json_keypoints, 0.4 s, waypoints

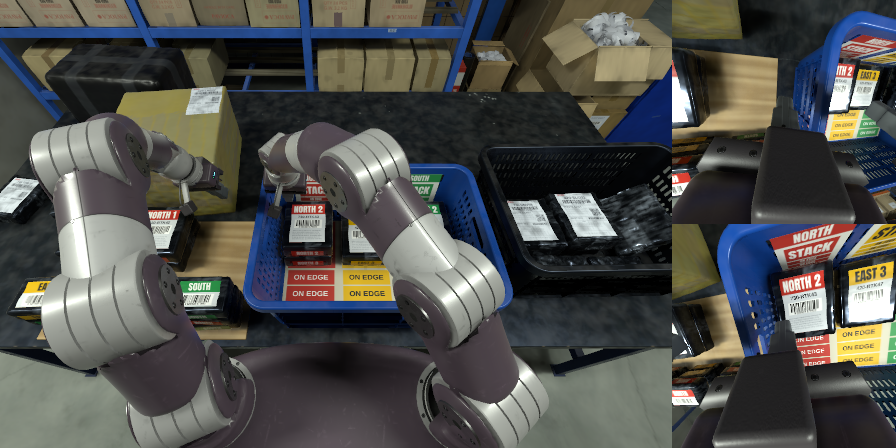R 537 125 276, 34 7 -94, 1 -100 -7, 0. L 543 298 280, 33 -23 -92, -11 -97 20, 0. Base. Head 0 55. Camera 15 2 898, 57 0 -82, 0 -100 0
{"right": {"points": [496.7, 116.5, 388.5, 536.9, 134.8, 276.5, 537.2, 114.8, 275.1]}, "left": {"points": [503.3, 325.9, 389.7, 541.5, 288.4, 281.8, 543.7, 307.8, 277.7]}, "base": [0.0, 0.0, 0.000], "head": [0.002, 0.963]}

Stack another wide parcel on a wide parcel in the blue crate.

{"right": {"points": [486.9, 225.1, 367.5, 531.4, 252.4, 259.0, 531.8, 232.6, 256.0]}, "left": {"points": [493.6, 457.6, 371.4, 535.8, 424.5, 263.6, 538.3, 444.1, 260.4]}}
